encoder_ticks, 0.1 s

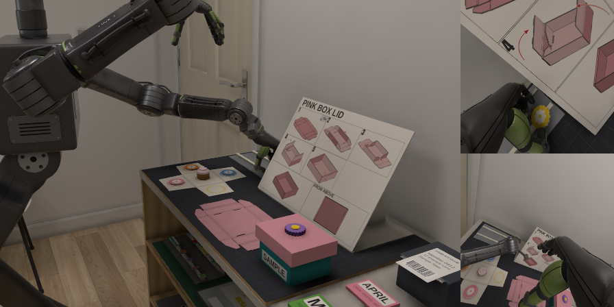R joints 121 6 -77 91 -96 103 -97, 422 62 1245, 0 0 -100, 100 0 0, 96, tips 15 -12 123, 21 106 124, 4 106 125, -13 107 122, -28 104 102. L joints 60 15 -63 59 34 -58 37, 663 91 832, 0 0 -100, -99 11 0, 32, tips 16 -14 108, 16 -79 109, 6 -43 74, -10 -40 66, -21 -39 60. Torso joints 432. Base. Camera 168 -1205 1362, 25 91 -32, 96 -26 0
3429,2121,1174,3083,960,3216,947,96,15,-12,123,21,106,124,4,106,125,-13,107,122,-28,104,102,2733,2213,1329,2716,2440,1386,2473,32,16,-14,108,16,-79,109,6,-43,74,-10,-40,66,-21,-39,60,432,0,0,2048

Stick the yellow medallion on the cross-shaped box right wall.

3429,2122,1174,3083,960,3216,947,96,15,-12,123,21,106,124,4,106,125,-13,107,122,-28,104,102,2727,2210,1328,2704,2437,1398,2471,33,16,-14,108,16,-79,109,6,-43,73,-10,-40,66,-22,-40,59,432,0,0,2048
